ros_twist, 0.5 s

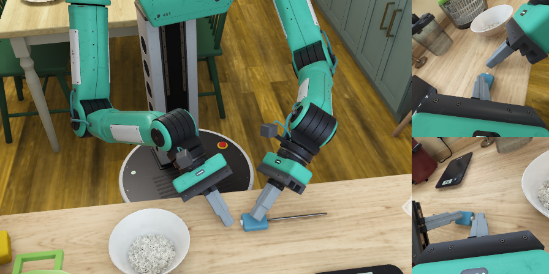R 724 -169 22, 78 22 -59, 6 -96 -28, 0. L 741 -111 33, 36 -75 -56, -87 -3 -50, 0. Camera 1180 -404 721, -68 28 -68, 39 92 -1

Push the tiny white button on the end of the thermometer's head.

right_twist: {linear: {x: 0.006, y: 0.009, z: -0.006}, angular: {x: 0.00, y: 0.00, z: 0.00}}
right_gripper: {position: 0.000}
left_twist: {linear: {x: 0.000, y: 0.001, z: -0.010}, angular: {x: -0.01, y: 0.00, z: 0.00}}
left_gripper: {position: 0.000}
